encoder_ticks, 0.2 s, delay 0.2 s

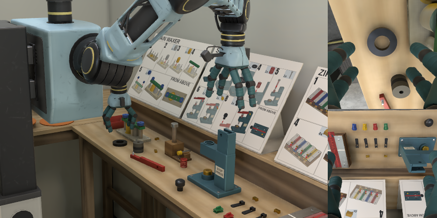R joints -14 132 22 119 -52 74 127, 396 -272 1128, 0 0 -100, 0 100 0, 112, tips 19 -66 131, 19 66 131, -19 66 131, -19 -66 131. L joints 68 79 -92 112 -106 70 26, 396 367 875, 2 3 -100, 99 -17 1, 67, tips 19 42 131, 19 -41 131, -19 -42 131, -19 41 131. Torso joints 748. Base. Camera -381 -1209 1432, 51 82 -27, 85 -52 1
1888,3553,2295,3398,1458,2887,3488,112,19,-66,131,19,66,131,-19,66,131,-19,-66,131,2825,2951,998,3323,847,2843,2345,67,19,42,131,19,-41,131,-19,-42,131,-19,41,131,748,0,0,2048

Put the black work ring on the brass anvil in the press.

1888,3554,2295,3398,1458,2888,3488,112,19,-66,131,19,66,131,-19,66,131,-19,-66,131,2797,2955,996,3255,886,2796,2381,67,19,42,131,19,-41,131,-19,-42,131,-19,41,131,748,0,0,2048
